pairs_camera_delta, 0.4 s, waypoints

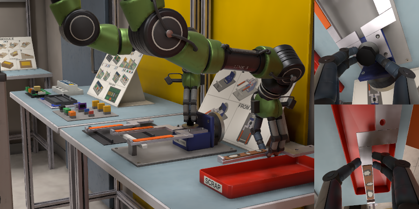R 285 116 1314, 5 99 16, 45 12 -88, 20, tips 0 -19 144, 12 18 146, -12 18 146. L 105 38 1604, -3 100 -5, 13 6 99, 36, tips 0 27 144, 12 -26 146, -12 -26 146. Base. Camera 439, -1 -98 -18

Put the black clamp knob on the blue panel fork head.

R: position x=+0 y=-1 z=+0 rotation rx=-0.3 ry=+0.0 rz=+0.2 grip=-15 thumb thumb_x=+0 thumb_y=+13 thumb_z=-5 index index_x=+0 index_y=-12 index_z=-4 middle middle_x=+0 middle_y=-13 middle_z=-5 | L: position x=-1 y=-1 z=-2 rotation rx=-1.6 ry=-22.2 rz=-4.8 grip=+9 thumb thumb_x=+0 thumb_y=+5 thumb_z=+0 index index_x=+0 index_y=-5 index_z=+0 middle middle_x=+0 middle_y=-6 middle_z=+0 | base forward=+0 left=+1 turn_left=+0.0
